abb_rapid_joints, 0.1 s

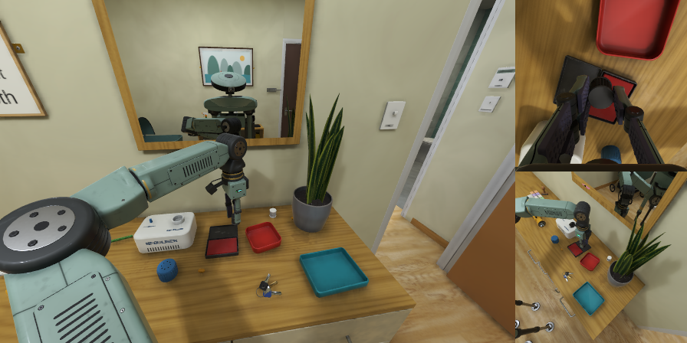R joints -47 115 82 95 65 95 -158, 725 -43 113, 0 1 -100, -96 -29 -1, 28. Torso joints 583. Base. Camera 246 -19 503, 88 -19 -43, -21 -98 0
MoveAbsJ [-46.8,114.7,82.5,94.9,65.0,94.9,-157.8], vmax, fine, tool0;
g_MoveTo 27.6;
Set_torso [583.1];
Set_base [0.0,0.0,0.0];

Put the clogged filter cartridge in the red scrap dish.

MoveAbsJ [-42.2,113.5,82.1,97.2,65.8,94.3,-158.1], vmax, fine, tool0;
g_MoveTo 18.0;
Set_base [-0.1,-0.2,0.0];
